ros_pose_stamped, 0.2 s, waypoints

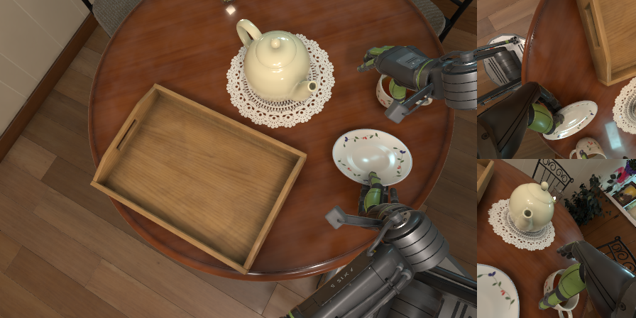R 383 -365 89, 5 -3 -100, 84 -54 6, 96, tips 15 -12 123, 21 106 124, 4 106 125, -13 107 122, -28 104 102. L 321 -179 75, 28 -83 -49, 8 -49 87, 2, tips 16 -35 123, 21 -53 125, 5 -51 124, -12 -48 121, -27 -50 109. Camera 397 39 775, 24 -19 -95, -87 -48 -12
right_pose: {position: {x: 0.3831, y: -0.3650, z: 0.0888}, orientation: {x: 0.878, y: 0.477, z: 0.014, w: 0.025}}
right_gripper: {position: 0.0960}
right_thumb: {thumb_x: 0.0151, thumb_y: -0.0120, thumb_z: 0.1230}
right_index: {index_x: 0.0211, index_y: 0.1057, index_z: 0.1242}
right_middle: {middle_x: 0.0040, middle_y: 0.1064, middle_z: 0.1253}
right_ring: {ring_x: -0.0125, ring_y: 0.1067, ring_z: 0.1216}
right_little: {little_x: -0.0281, little_y: 0.1044, little_z: 0.1022}
left_pose: {position: {x: 0.3208, y: -0.1790, z: 0.0753}, orientation: {x: 0.856, y: 0.104, z: 0.103, w: 0.496}}
left_gripper: {position: 0.0016}
left_thumb: {thumb_x: 0.0158, thumb_y: -0.0353, thumb_z: 0.1233}
left_index: {index_x: 0.0206, index_y: -0.0526, index_z: 0.1251}
left_middle: {middle_x: 0.0048, middle_y: -0.0511, middle_z: 0.1242}
left_ring: {ring_x: -0.0121, ring_y: -0.0476, ring_z: 0.1212}
left_little: {little_x: -0.0275, little_y: -0.0497, little_z: 0.1094}

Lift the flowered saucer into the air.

right_pose: {position: {x: 0.3620, y: -0.3926, z: 0.0895}, orientation: {x: 0.900, y: 0.436, z: 0.001, w: 0.005}}
right_thumb: {thumb_x: 0.0149, thumb_y: -0.0124, thumb_z: 0.1234}
right_index: {index_x: 0.0211, index_y: 0.1056, index_z: 0.1242}
right_ring: {ring_x: -0.0126, ring_y: 0.1067, ring_z: 0.1216}
left_pose: {position: {x: 0.3278, y: -0.1760, z: 0.0921}, orientation: {x: 0.827, y: 0.105, z: 0.122, w: 0.539}}
left_gripper: {position: 0.0000}
left_thumb: {thumb_x: 0.0175, thumb_y: -0.0552, thumb_z: 0.1155}
left_index: {index_x: 0.0196, index_y: -0.0390, index_z: 0.1189}
left_middle: {middle_x: 0.0049, middle_y: -0.0457, middle_z: 0.1215}
left_ring: {ring_x: -0.0120, ring_y: -0.0466, ring_z: 0.1208}
left_little: {little_x: -0.0274, little_y: -0.0501, little_z: 0.1094}
